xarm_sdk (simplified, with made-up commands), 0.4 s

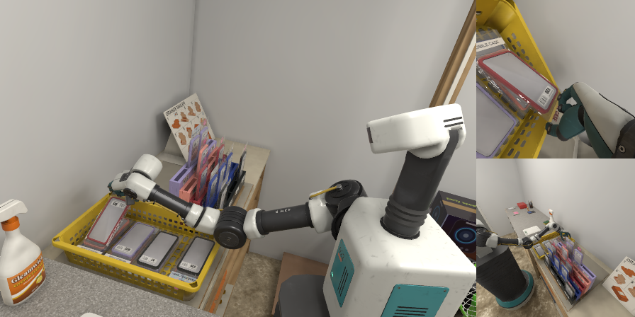R 649 -467 973, -10 -46 -88, 98 -18 -1, 40, tips 14 21 124, 21 42 63, 4 109 126, -10 38 59, -21 38 54. Base. Camera 353 466 1650, -6 -89 -45, -99 0 13
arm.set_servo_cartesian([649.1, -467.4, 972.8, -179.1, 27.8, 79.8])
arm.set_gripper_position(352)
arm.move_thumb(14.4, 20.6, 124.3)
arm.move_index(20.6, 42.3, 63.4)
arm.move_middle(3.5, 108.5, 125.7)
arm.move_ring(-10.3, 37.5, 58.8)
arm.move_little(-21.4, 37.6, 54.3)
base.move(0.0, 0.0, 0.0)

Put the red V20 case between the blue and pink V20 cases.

arm.set_servo_cartesian([657.5, -434.9, 1022.2, -178.8, 43.0, 81.5])
arm.set_gripper_position(223)
arm.move_thumb(14.0, 29.0, 123.3)
arm.move_index(20.7, 41.9, 63.7)
arm.move_middle(4.0, 100.3, 127.4)
arm.move_ring(-10.2, 37.8, 59.1)
arm.move_little(-20.6, 37.4, 54.4)
base.move(0.1, 0.0, 0.0)
